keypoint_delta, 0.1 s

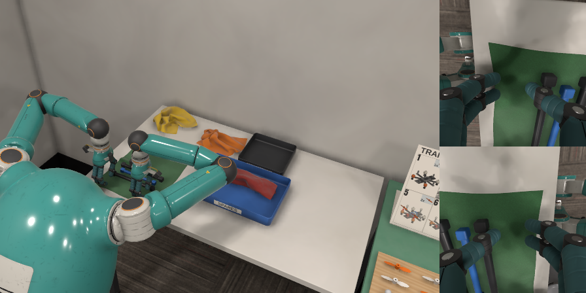R -227 1128 1096, 0 100 0, -45 0 -89, 30, tips 0 -24 146, 12 23 147, -12 23 147. L -376 1130 1161, 0 100 1, 43 0 90, 31, tips 0 25 146, 12 -23 147, -12 -23 147. Base. Camera 1163, 3 64 77, 100 -5 0

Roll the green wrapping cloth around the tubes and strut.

R498507497499500506494500498t500500500i500500500m500499500 L499508499503500504499500495t500500500i500500500m500500500 B500500500
